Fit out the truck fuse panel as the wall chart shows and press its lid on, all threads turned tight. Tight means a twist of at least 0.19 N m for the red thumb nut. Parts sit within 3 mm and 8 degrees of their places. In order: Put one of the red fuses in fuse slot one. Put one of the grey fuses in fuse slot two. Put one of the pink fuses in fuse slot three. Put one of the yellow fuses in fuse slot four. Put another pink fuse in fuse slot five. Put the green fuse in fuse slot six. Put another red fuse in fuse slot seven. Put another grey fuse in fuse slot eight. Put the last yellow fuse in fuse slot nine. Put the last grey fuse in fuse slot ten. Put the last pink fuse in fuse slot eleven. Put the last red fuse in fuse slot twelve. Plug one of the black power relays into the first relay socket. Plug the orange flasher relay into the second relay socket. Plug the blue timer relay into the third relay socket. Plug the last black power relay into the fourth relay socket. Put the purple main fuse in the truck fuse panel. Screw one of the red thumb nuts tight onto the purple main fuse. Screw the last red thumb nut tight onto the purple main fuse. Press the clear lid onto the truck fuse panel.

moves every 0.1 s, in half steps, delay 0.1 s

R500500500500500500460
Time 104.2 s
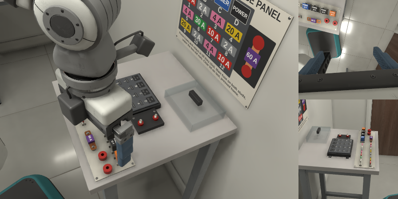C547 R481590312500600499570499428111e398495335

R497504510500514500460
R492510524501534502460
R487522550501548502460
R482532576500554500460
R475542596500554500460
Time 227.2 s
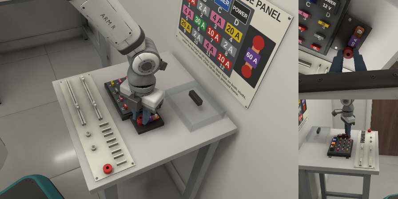C547 R500648369501600500571499429022e440518356

R500500500500626500500
R500500500502626499500
R502500499502624499500
R502500499502624499500
R502500499501626502500
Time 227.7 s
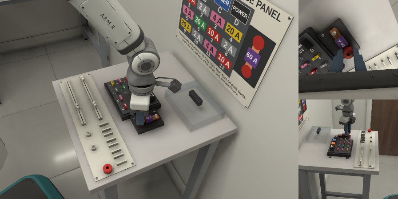C547 R500648369501600500471500404022e440518356

R502500499503626501500
R502500499502626499500
R500500500500626500500
R500500500500626500500
R500500500500626500500
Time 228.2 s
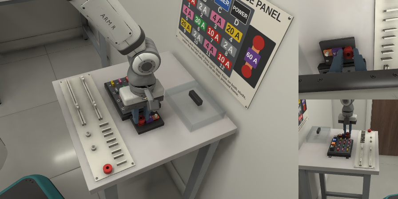C547 R500648369501600500402501483022e440518356

R500500500500624500500
R499500498500624500500
R499500498500622500500
R499500498500608500500
R499500498500584500500
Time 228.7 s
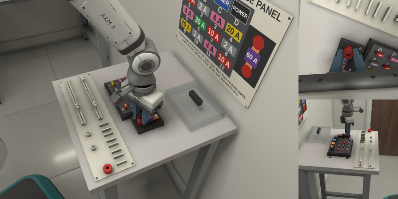C547 R500648369501600500435501576022e440518356

R500500500500548500500
hold
hold
hold
R500500500500472500510
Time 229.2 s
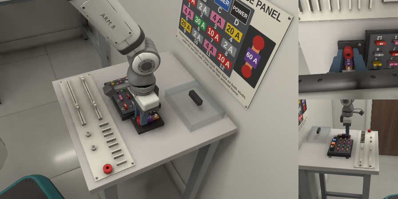C547 R500648369501600500453501588022e440518356

R500500500500440500500
R500500500500406500500
R499500498500388500500
R499500498500378500500
R500500500500374500500
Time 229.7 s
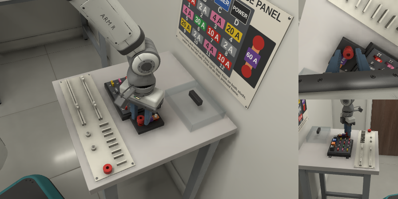C547 R500648369501600500404501529032e440518356

R500498500500374500500
R500498500500374500500
R500498500500376500500
R500500500500374500500
R500500500500374500500
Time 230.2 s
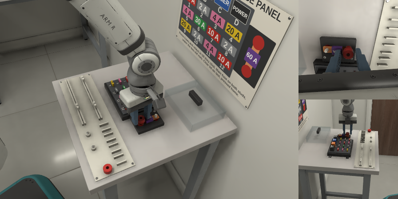C547 R500648369501600500430501428032e440518356

R500500500499374498500
R500500500499376498500
R500500500500376500500
R500500500498374501500
R500498500500374500500
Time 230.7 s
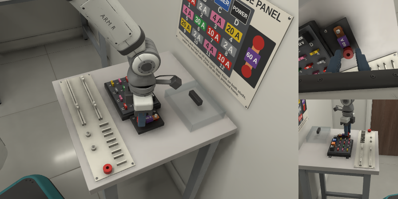C547 R500648369501600500531500405032e440518356

R498498501499374498500
R499498498499376498500
R499500498500374500500
R500500500500374500500
R500500500500374500500
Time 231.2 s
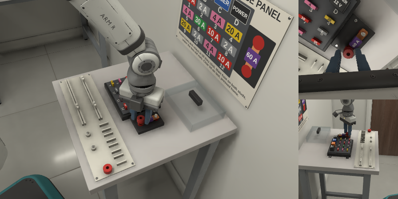C547 R500648369500600500599500484032e440518356

R500500500499376498500
R500500500499376498500
R500500500499374498500
R500498500500374500500
R500498500500378500500
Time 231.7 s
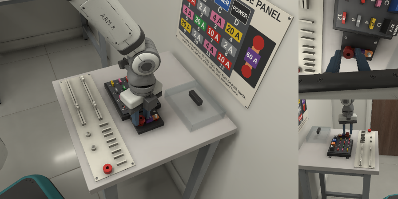C547 R500648369501600500560499580032e440518356

R500500500500394500500
R500500500500422500480
R500500500500480500500
R500500500500540500500
R500500500500588500500
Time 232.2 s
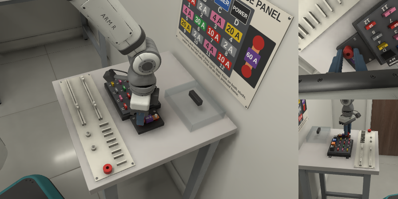C547 R500648369501600500522500597023e440518356

R500500500500614500500
R500500500500624500500
R500500500500626500500
R500500500500624500500
R500500500500624500500
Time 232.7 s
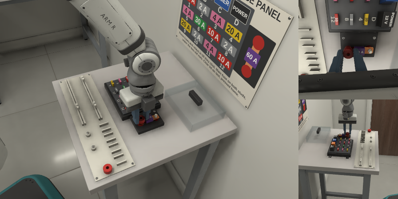C547 R500648369501600500595499530023e440518356

R500500500500626500500
R500500500500626500500
R500500500501626502500
R500500500502626499500
R500500500502626499500
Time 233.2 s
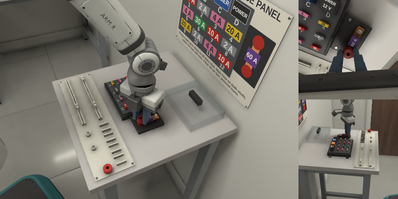C547 R500648369501600500571499429023e440518356

R500500500501626502500
R500500500501626502500
R500500500501626502500
R500500500502624499500
R500500500502624499500
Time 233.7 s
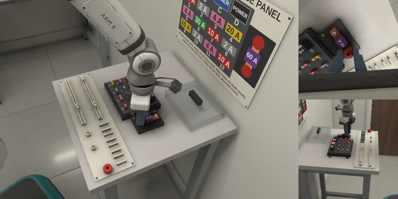C547 R500648369501600500470500405023e440518356

R502500499502626499500
R502500499502626499500
R500500500502626499500
R500500500502626499500
R499500498502626499500
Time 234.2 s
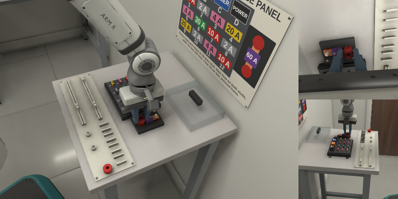C547 R500648369501600500402501482023e440518356

R499500498500626500500
R499500498500626500500
R499500498500622500500
R499500498500606500500
R499500498500578500510
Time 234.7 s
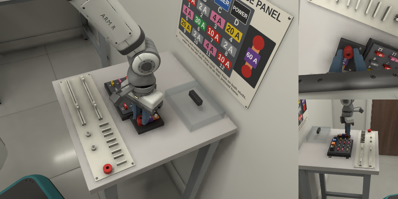C547 R500648369501600500435501576023e440518356

R499500498500520500509
R499500498500460500500
R500500500500412500500
R500500500500388500500
R500500500500378500500
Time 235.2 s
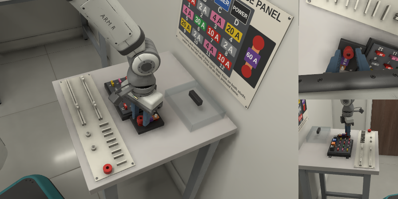C547 R500648369501600500413501549032e440518356

R500500500500376500500
R500498500500376500500
R500498500500376500500
R500500500499376498500
R500500500499374498500
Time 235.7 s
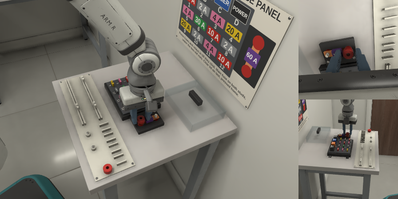C547 R500648369501600500415501447032e440518356

R500500500500374500500
R500498500500376500500
R500500500500376500500
R500500500500376500500
R500500500498376501500
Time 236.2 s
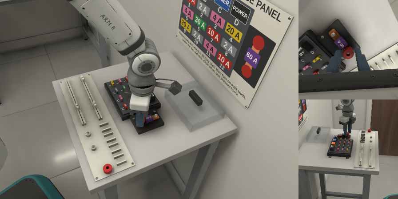C547 R500648369501600501508501400032e440518356

R500500500499376498500
R498500501499376498500
R499500498500380500500
R500498500500394500500
R500500500500418500500
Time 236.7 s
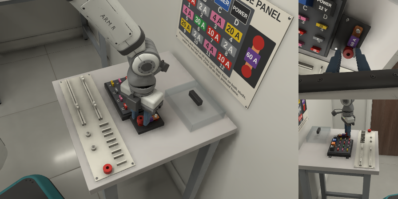C547 R500648369501600500590500456032e440518356

R500500500500452500500
hold
hold
hold
R500498500499524498481
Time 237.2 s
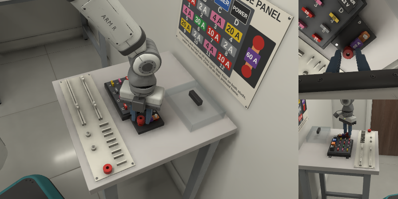C547 R500648369500600500597500476032e440519356

R500498500500550500500
R498500501500578500500
R500500500500594500500
R500500500500602500500
R500500500500604500500
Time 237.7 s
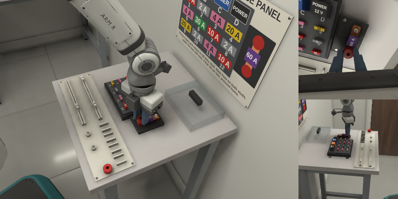C547 R500648369501600500562500421022e440518356

R500500500500604500500
R500502500501604502500
R500502500501604502500
R500502500500604500500
R500502500500604500500
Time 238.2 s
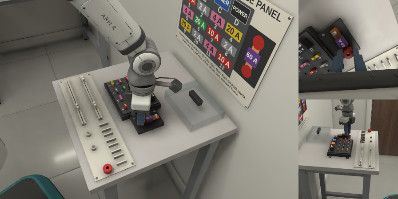C547 R500648369501600500476500403022e440518356

R500502500500604500500
R500502500502604499500
R500502500500604500500
R500502500500604500500
R500502500500604500500
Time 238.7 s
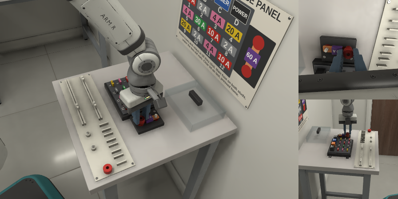C547 R500648369501600500409501458022e440518356

R500502500500606500500
R500500500500472500500
hold
hold
hold
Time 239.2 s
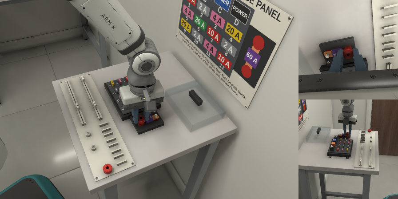C547 R500648369501600500407501464022e440518356

hold
R500500500500520500500
R500500500500538500500
R500500500500534500500
hold
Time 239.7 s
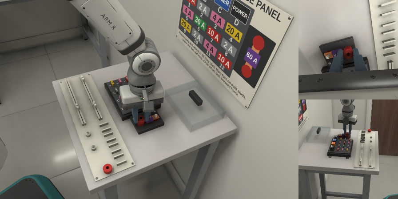C547 R500648369501600500402501479022e440518356

hold
hold
R500498500500504500512
hold
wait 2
R500498500
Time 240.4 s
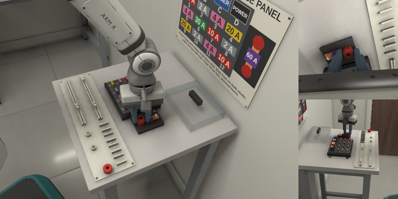C547 R500648369501600500402501481034e440518356

R500494500
R500484500
R499474496502492499500
R492466486502458499500
R484464470500420500500
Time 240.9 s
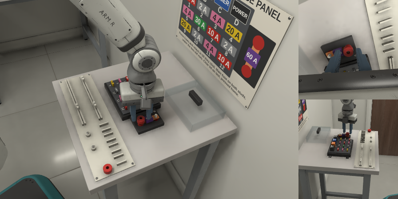C547 R500644369501600500403501477034e437516355

R470478445498398501500
R458498426498392501500
R451510414500392500500
R451512414500392500500
R451512414500392500500
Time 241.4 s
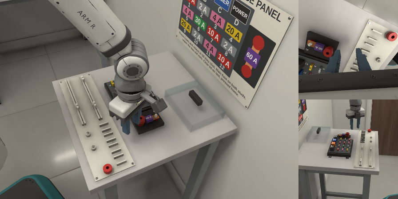C547 R491642353501600501456501410034e431510346

R454512415498390501500
R459510422497390499500
R463510433499392498500
R474514454500392500500
R485518474498398501500
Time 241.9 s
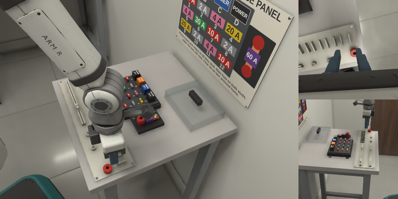C547 R480645333501600501546500411034e428508336

R495514491498432501500
hold
hold
hold
R500500500
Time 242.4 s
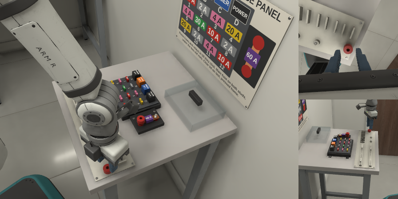C547 R479647331501600500577500436034e429509336

R500506500
R499518498
R499526498
R497528499
R497522499499500498478
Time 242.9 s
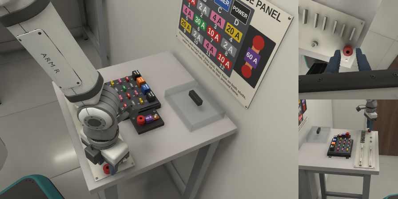C547 R479652331501600500577500436034e433511335

R500514500
hold
hold
R500500500
hold
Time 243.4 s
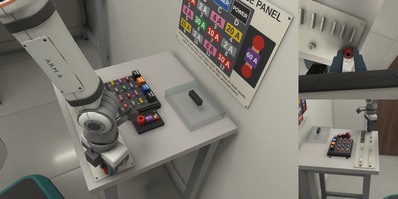C547 R479653331501600500577499436022e434512335

R500494500
R500480500
R501458502500478500500
R501434504500438500500
R517434521500406500500
R539456551500394500500
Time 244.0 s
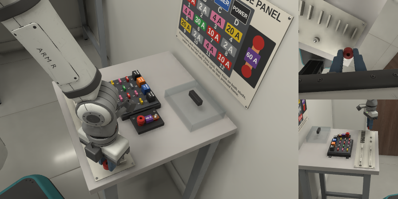C547 R479644332501600500591499459022e426507337

R558484576498392501500
R566498586500392500500
R565500589500392500500
R564500587502392499500
R564500587502392499500
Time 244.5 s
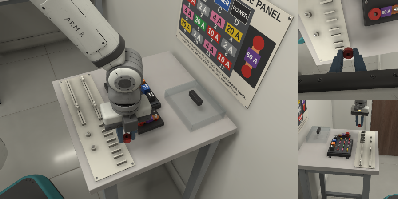C547 R494640351500600499587500549022e433512347

R566502586502392499500
R562502583501394497500
R558504576501394497500
R544508558500416500500
R526518533500454500500
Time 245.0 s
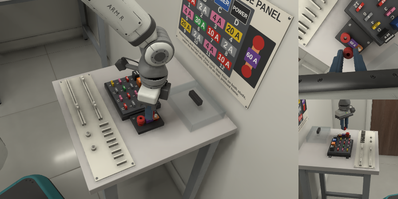C547 R509641372501600500512500599022e442520357

R511522513
R501512504
R501502502
hold
hold
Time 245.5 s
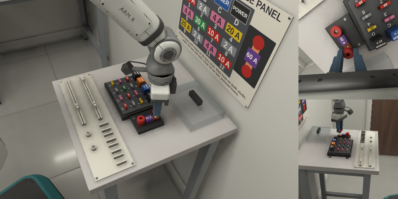C547 R511644375501600500501500600022e444522358

R499508498
R499516498
R500518500
R500516500
R500510500
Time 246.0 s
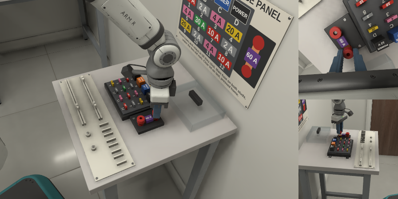C547 R511647375501600500501500600022e445524358

R500506500500504500500
R502502499500528500500
R502502499500560500500
R502502499500592500500
R502502499500612500500
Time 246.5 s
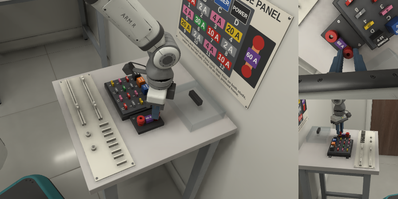C547 R511648375501600500536500593022e445524359

R502502499500624500500
R502502499500626500500
R502502499500628500500
R502502499500628500500
R502502499500626500500
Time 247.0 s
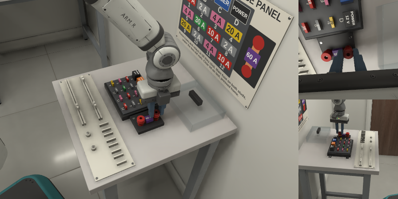C547 R511648375501600500599499512022e445524359

R502502499500626500500
R502502499500626500500
R502502499500628500500
R502502499500628500500
R502502499500626500500
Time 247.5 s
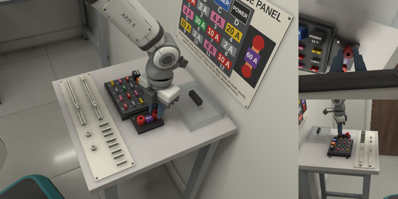C547 R511648375501600500556499417022e445524359

R502502499500626500500
R502504499500626500500
R502504499502628499500
R502504499502628499500
R502504499500628500500
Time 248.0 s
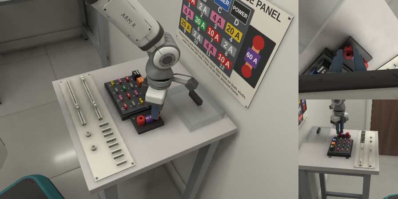C547 R511648375501600500453500412022e445524359

R502504499502626499500
R502504499502626499500
R502504499500626500500
R502504499500628500500
R502504499502628499500
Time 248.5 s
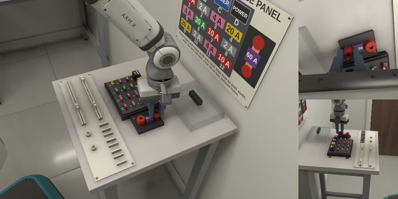C547 R511648375501600500400501501022e446524359

R502504499502628499500
R502504499500624500500
R502502499500606500500
R502502499500584500500
R502502499500550500500
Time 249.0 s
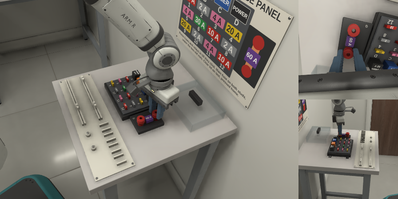C547 R511648375501600500443501582022e445524359

hold
hold
hold
R500500500
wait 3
R500502500500472500510
R502502499500440500500
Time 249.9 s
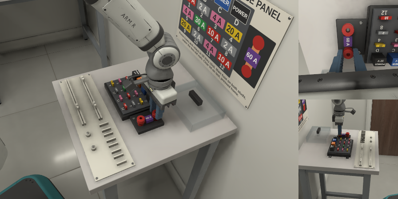C547 R511648375501600500450501586022e445524359

R502502499500408500500
R500500500500388500500
R497500499500378500500
R500500500500374500500
R500500500500374500500
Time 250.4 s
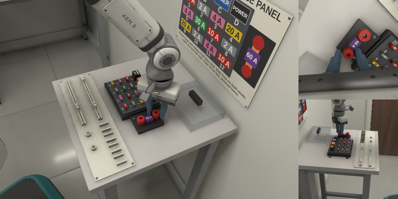C547 R511648374501600500401501516032e446524359

R500498500500374500500
R500498500500374500500
R500498500500376500500
R500500500500376500500
R500500500500374500500
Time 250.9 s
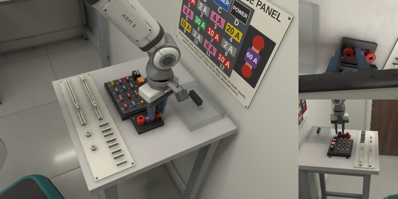C547 R511648375501600500440500420032e446524359

R499500498500374500500
R499500498500374500500
R500500500500374500500
R500500500499374498500
R500500500499376498500
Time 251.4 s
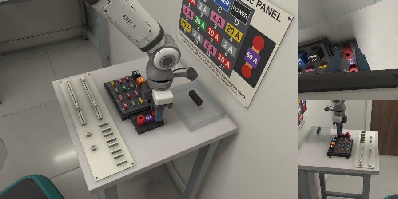C547 R511648374501600500544500410032e446524359

R500498500500376500500
R500498500500374500500
R500500500500374500500
R500500500499374498500
R500500500499376498500
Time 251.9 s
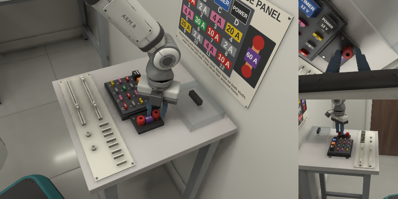C547 R511648374501600500600499498032e446524358

R500498500500376500500
R498498501500374500500
R500500500500374500500
R500500500499378498500
R500500500499394498500
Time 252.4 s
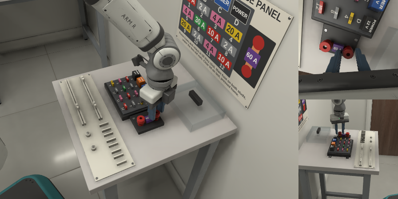C547 R511648375501600500549500587032e446524359

R500498500500422500480
R500498500500480500500
R499500498500540500500
R499500498500588500500
R500500500500614500500
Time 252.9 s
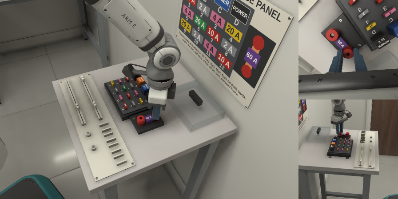C547 R511648375501600500527500596023e445524358

R500500500500624500500
R500500500500624500500
R500500500501626502500
R500500500502626499500
R500500500500626500500
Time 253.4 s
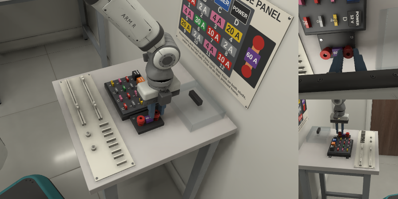C547 R511648374501600500598499522022e445524358

R501500502500624500500
R501500502500626500500
R501500502502626499500
R503500501502626499500
R503500501502626499500
